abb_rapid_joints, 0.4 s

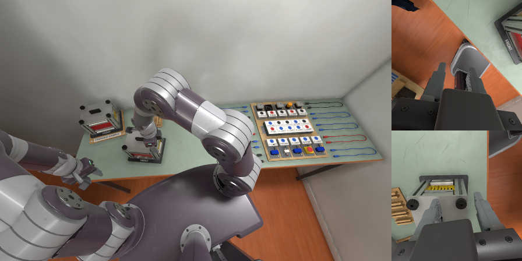R joints -36 25 38 89 1 29 142, 371 38 187, -1 1 -100, -95 31 1, 60. L joints 28 11 35 116 1 17 -14, 313 324 217, 1 0 -100, 25 -97 0, 39. Torso joints 824. Base. Camera 3 -23 883, 45 -20 -87, -39 -92 0
T_ROB_R: MoveAbsJ [-35.7,25.1,37.8,88.7,1.2,28.5,142.4], vmax, fine, tool0;
T_ROB_R: g_MoveTo 60.1;
T_ROB_L: MoveAbsJ [28.2,11.2,34.7,116.5,0.8,17.3,-14.3], vmax, fine, tool0;
T_ROB_L: g_MoveTo 39.0;
Set_torso [824.3];
Set_base [0.0,0.0,0.0];

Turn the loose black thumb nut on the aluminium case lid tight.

T_ROB_R: MoveAbsJ [-25.2,12.1,40.4,101.7,0.9,26.4,132.2], vmax, fine, tool0;
T_ROB_L: MoveAbsJ [28.2,11.2,34.7,116.4,0.8,17.3,-14.4], vmax, fine, tool0;
Set_base [0.0,-0.1,0.0];
